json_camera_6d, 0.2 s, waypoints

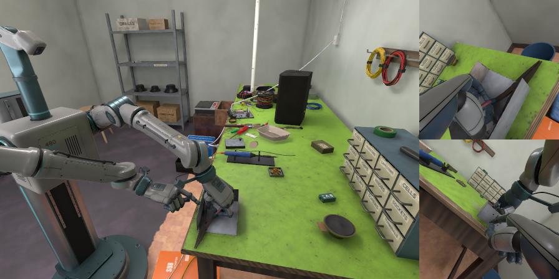R -95 237 713, 42 84 33, 89 -30 -35, 0, tips 33 78 94, 29 110 116, 6 29 74, -8 26 69, -19 29 64. L 26 239 680, -6 81 59, -87 -33 37, 0, tips 17 -37 104, 19 -57 104, 7 -32 70, -8 -29 64, -17 -31 57. Camera 521, -3 -90 -44
{"right": {"position": [-0.095, 0.237, 0.713], "rotation": [0.192, -0.441, 0.877, 0.887, -0.305, -0.347], "gripper": 0.000, "thumb": [0.033, 0.078, 0.094], "index": [0.029, 0.110, 0.116], "middle": [0.006, 0.029, 0.074], "ring": [-0.008, 0.026, 0.069], "little": [-0.019, 0.029, 0.064]}, "left": {"position": [0.026, 0.239, 0.680], "rotation": [-0.490, 0.488, -0.722, -0.869, -0.332, 0.366], "gripper": 0.000, "thumb": [0.017, -0.037, 0.104], "index": [0.019, -0.057, 0.104], "middle": [0.007, -0.032, 0.070], "ring": [-0.008, -0.029, 0.064], "little": [-0.017, -0.031, 0.057]}}

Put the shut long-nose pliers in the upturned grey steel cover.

{"right": {"position": [-0.094, 0.237, 0.712], "rotation": [0.192, -0.441, 0.877, 0.887, -0.305, -0.348], "gripper": 0.000, "thumb": [0.033, 0.078, 0.094], "index": [0.028, 0.111, 0.115], "middle": [0.006, 0.029, 0.074], "ring": [-0.008, 0.027, 0.069], "little": [-0.018, 0.029, 0.064]}, "left": {"position": [0.026, 0.239, 0.680], "rotation": [-0.490, 0.492, -0.720, -0.870, -0.332, 0.365], "gripper": 0.000, "thumb": [0.022, -0.062, 0.079], "index": [0.023, -0.039, 0.092], "middle": [0.007, -0.033, 0.069], "ring": [-0.008, -0.029, 0.063], "little": [-0.016, -0.031, 0.058]}}
